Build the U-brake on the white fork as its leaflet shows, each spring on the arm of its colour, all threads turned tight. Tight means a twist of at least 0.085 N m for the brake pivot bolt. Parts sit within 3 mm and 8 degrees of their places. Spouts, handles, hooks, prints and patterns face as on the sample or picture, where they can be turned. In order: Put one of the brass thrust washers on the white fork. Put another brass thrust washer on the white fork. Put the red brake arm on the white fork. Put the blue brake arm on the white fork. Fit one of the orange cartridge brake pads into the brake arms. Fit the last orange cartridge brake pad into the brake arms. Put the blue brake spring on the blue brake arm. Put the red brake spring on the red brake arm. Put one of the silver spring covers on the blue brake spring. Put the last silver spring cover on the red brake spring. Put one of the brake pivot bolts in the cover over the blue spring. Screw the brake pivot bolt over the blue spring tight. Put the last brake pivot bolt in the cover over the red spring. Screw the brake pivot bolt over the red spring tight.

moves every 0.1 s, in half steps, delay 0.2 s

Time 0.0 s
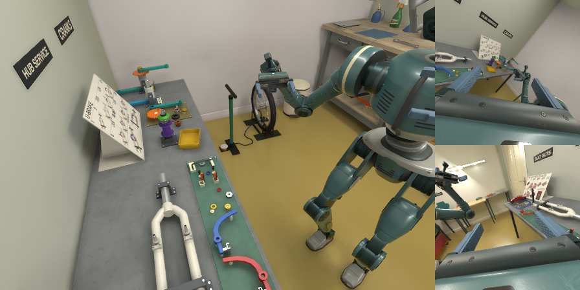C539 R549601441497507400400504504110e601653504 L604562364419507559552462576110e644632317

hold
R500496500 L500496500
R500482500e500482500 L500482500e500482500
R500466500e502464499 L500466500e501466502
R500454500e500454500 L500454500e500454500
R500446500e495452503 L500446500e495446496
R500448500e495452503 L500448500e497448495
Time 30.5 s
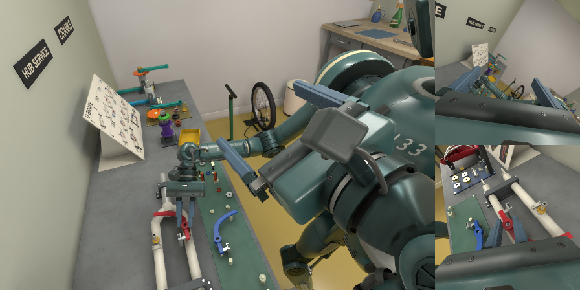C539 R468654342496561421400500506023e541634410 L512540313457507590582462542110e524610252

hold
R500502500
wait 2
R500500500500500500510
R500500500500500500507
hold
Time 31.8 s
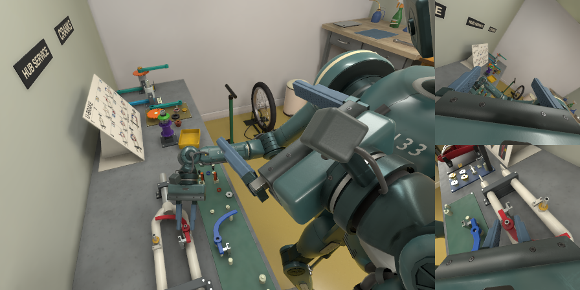C539 R468655342496561421400500506030e541634409 L512540313457507590582462542110e524610252

R544448491494492502508
R573468484493490500500
R596500479492490498500e564528511
R590530481492490498500e570530505
R567546486493490500500
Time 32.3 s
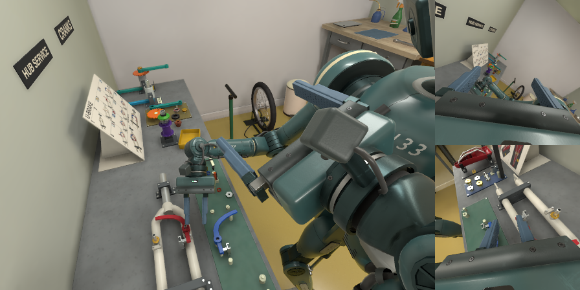C539 R483647339500558418400500499038e549637412 L512540313457507590582462542110e524610252

R536544494
R513534499
R502520499
hold
R500502500
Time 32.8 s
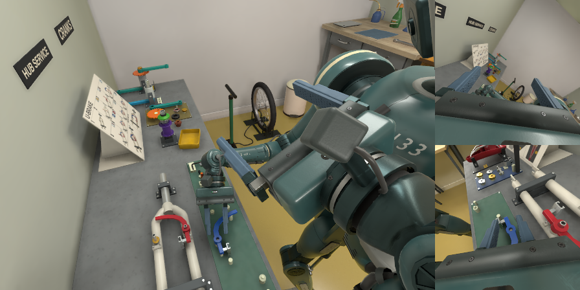C539 R492656337504555416400500495038e558640413 L512540313457507590582462542110e524610252

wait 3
R498510501500502500500
R498520501500504500500
R498526501500504500500
R500528500
R500524500
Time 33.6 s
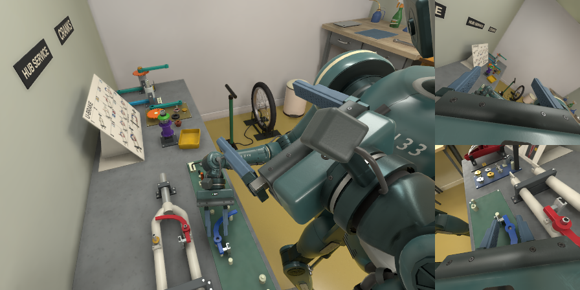C539 R492659338503555416400500497038e559641413 L512540313457507590582462542110e524610252

R500516500
hold
R500502500
R500502500500500500476
hold
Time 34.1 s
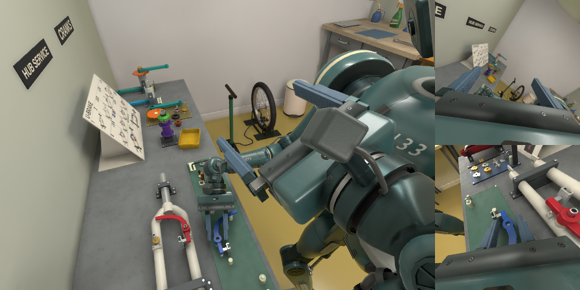C539 R492663338502555416400500497038e560641412 L512540313457507590582462542110e524610252

hold
hold
hold
hold
hold
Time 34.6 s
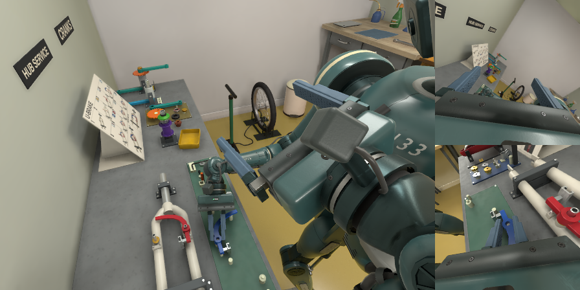C539 R492664338502555416400500497022e560641412 L512540313457507590582462542110e524610252

hold
R500486500
R497470499
R485448498e481496496
R466432498
R441430497
R418438498
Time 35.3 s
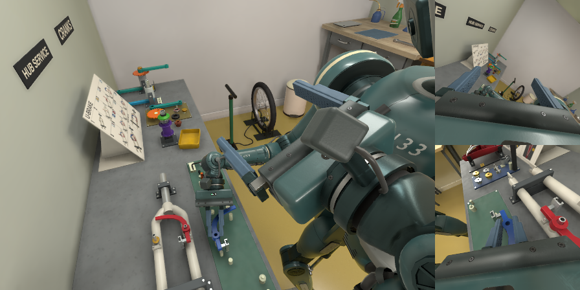C539 R488654337502555416400500498022e555640412 L512540313457507590582462542110e524610252

R405454496
R398466496498502501500e416458466
R395476496e418452460
R395484496e418444460
R404494497e424440463
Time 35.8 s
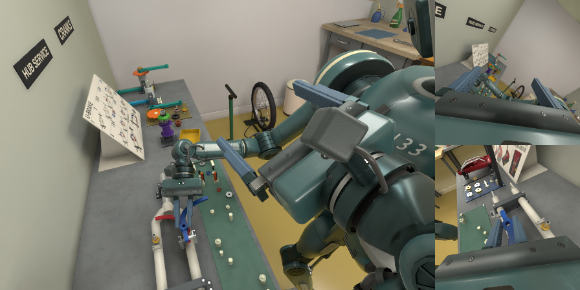C539 R464642336503554416400500497022e533629404 L512540313457507590582462542110e524610252

R419504499e438442466
R450512499
R478518500
R496516500
R498508501
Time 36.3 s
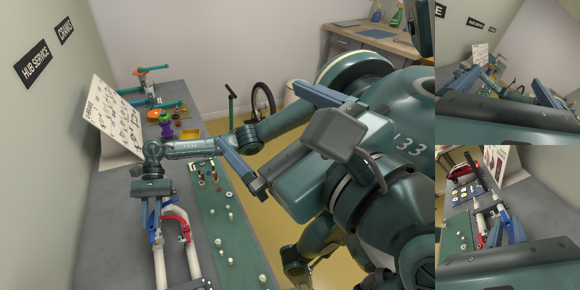C539 R447643335502554416400500497022e519617397 L512540313457507590582462542110e524610252

hold
hold
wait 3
R501510502502500499500
R501522502503500501500
R500526500
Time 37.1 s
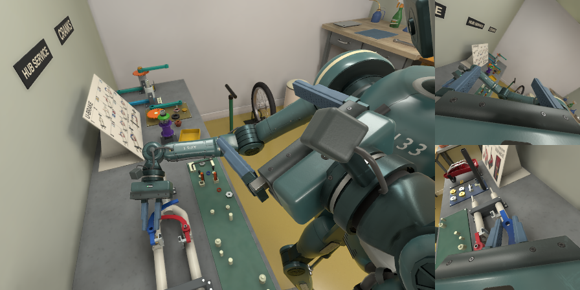C539 R447644335502554416400500498022e519617397 L512540313457507590582462542110e524610252

R500526500
R500528500
R500530500
R500526500
R500520500502498499500
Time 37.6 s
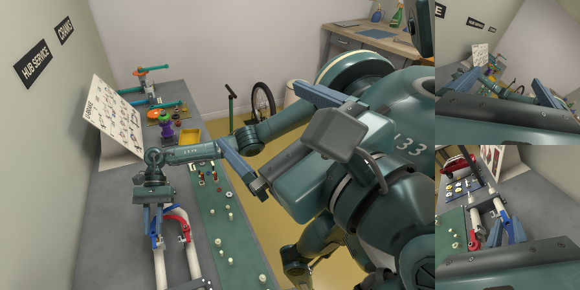C539 R447652335502555417400499498022e519618396 L512540313457507590582462542110e524610252

R500512500
R500506500500500500500
hold
hold
hold
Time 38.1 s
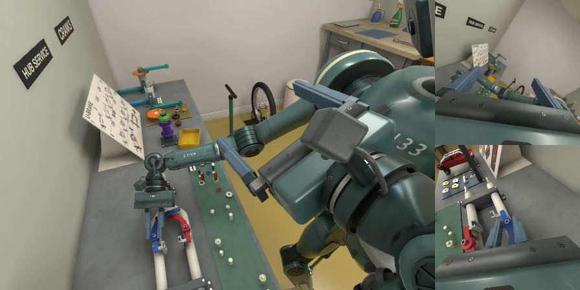C539 R447656335502555417400500497022e519617395 L512540313457507590582462542110e524610252

R498500501500500500510
R498500501500500500508
R500500500
hold
hold
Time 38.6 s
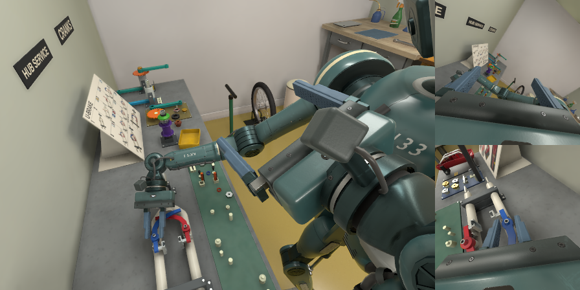C539 R446656335502555417400500497030e519617395 L512540313457507590582462542110e524610252

hold
R500488500
R501476502503500501500
R508474512514496500500
R519480526526492500500
R529486546532490501500
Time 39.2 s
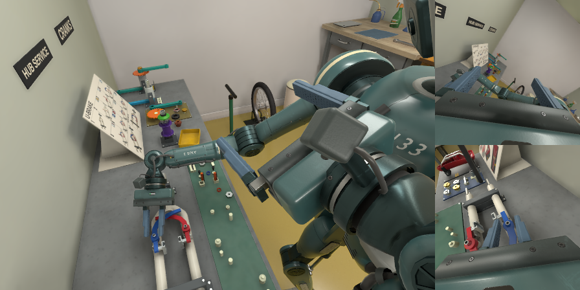C539 R447652336503559419400500496030e519617396 L512540313457507590582462542110e524610252

R544492565533490503495e521514548
R555494583533490503500
R562496591532490501500
R565498594530490502500
R564500597528492503500
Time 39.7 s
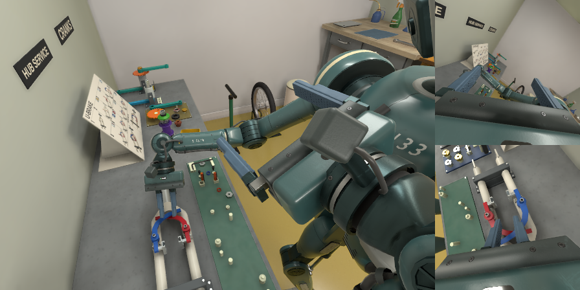C539 R459649354507580441401499487025e525620411 L512540313457507590582462542110e524610252

R565500598528492503500e546502573
R565500598528490503500e547490577
R564502597528490503500e548474586
R564504597529490505500
R562506593531490504500
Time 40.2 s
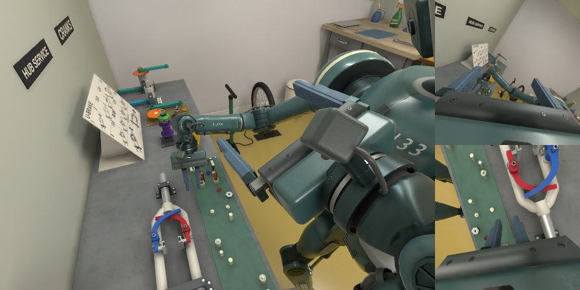C539 R476650380507593465402499480025e537618432 L512540313457507590582462542110e524610252

R556508588532490506500
R545510574533490507500
R531512556531490508500
R516514533525492506500
R506516513514496503500
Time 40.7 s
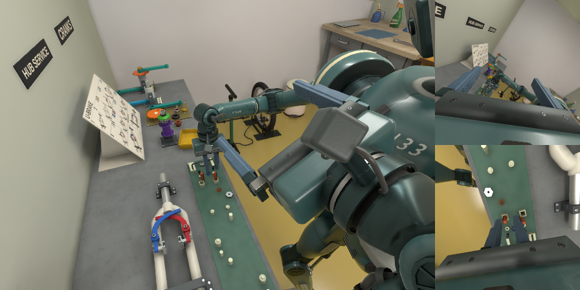C539 R489652401502600493404499471025e549611447 L512540313457507590582462542110e524610252

R499510503506498501500
R498506501503500501500
hold
hold
hold
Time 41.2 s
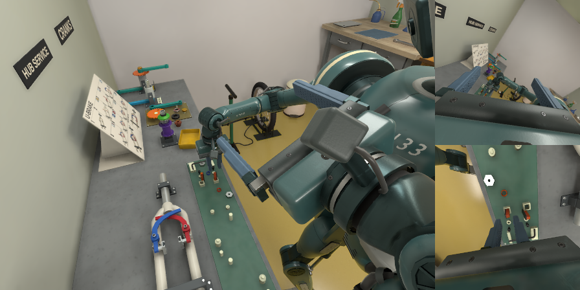C539 R490655403500600500405500469025e549611447 L512540313457507590582462542110e524610252

R500512500
R501524502500502500500
R501532502
R500534500
R502528499
R500520500
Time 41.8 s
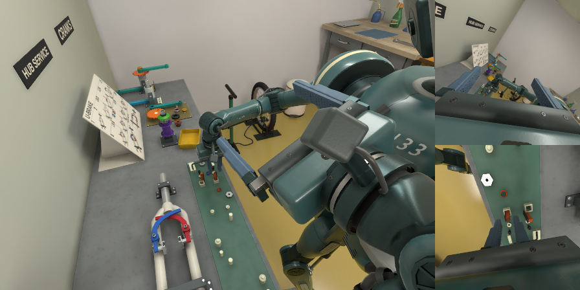C539 R490661403500600500405500470025e550612447 L512540313457507590582462542110e524610252

R500510500
R500504500
hold
R500500500500500500475
hold
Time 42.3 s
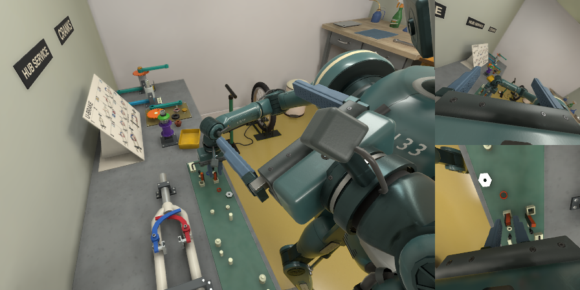C539 R490663403500600500405500470025e551613447 L512540313457507590582462542110e524610252

hold
hold
hold
hold
R500486500e501504497
R499472498500506500500e497500499
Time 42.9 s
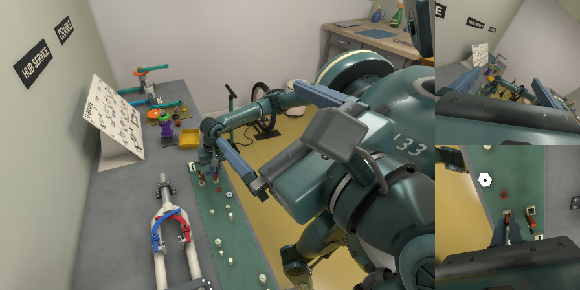C539 R490663403500600500405500470010e551613447 L512540313457507590582462542110e524610252

R497464495500526500500e492500495
R495462489500550500500e486502492
R488462474500570500500e470492491
R480466458500584500500e455478489
R471468440498590501500e439472479
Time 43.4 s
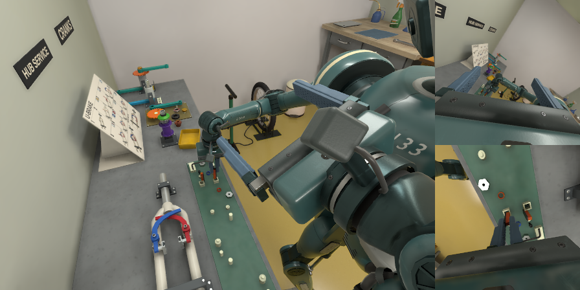C539 R489655401500600500400500495010e547613445 L512540313457507590582462542110e524610252

R466470424498594501500e432476468
R461470413498592501500e424480451
R456472405498590501500e420474442
R454474401500588500500e420470435
R454476401500586500500e427472426
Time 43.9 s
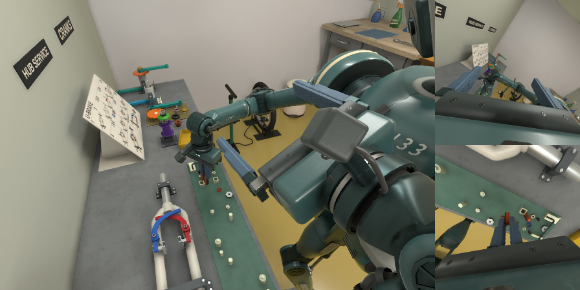C539 R481647382500600500428500570010e529606435 L512540313457507590582462542110e524610252

R454478399499586503500e437480417
R454480399499586503500e444478412
R455484400499586503500e450478406
R455486403498588501500e458482401
R457488406498590501500e470490398
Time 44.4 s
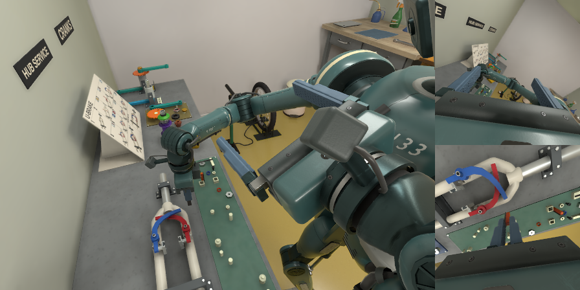C539 R468641356500600500499500600010e512599412 L512540313457507590582462542110e524610252

R460490414501592502500
R465494427501594502500
R473498443499592503500
R482500461499582503500
R490504478498570501500
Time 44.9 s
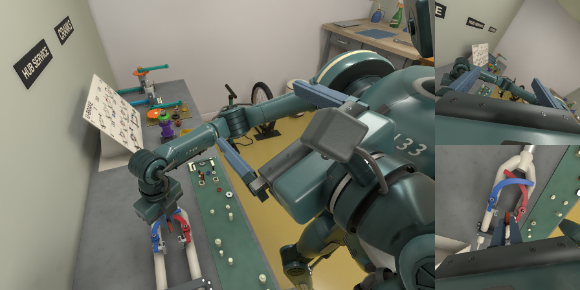C539 R458639333501600500574499568010e507596387 L512540313457507590582462542110e524610252

R495508492498546501500
R499512498500522500500
R500510500500508500500
R500506500
hold
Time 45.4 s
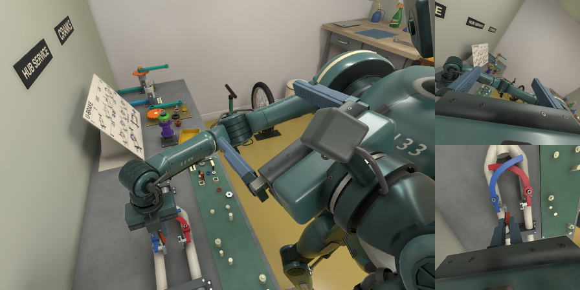C539 R456640329500600500596500529010e507597383 L512540313457507590582462542110e524610252

hold
R500500500
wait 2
R498504504
R494510509498498501500
R496516509
R498516504
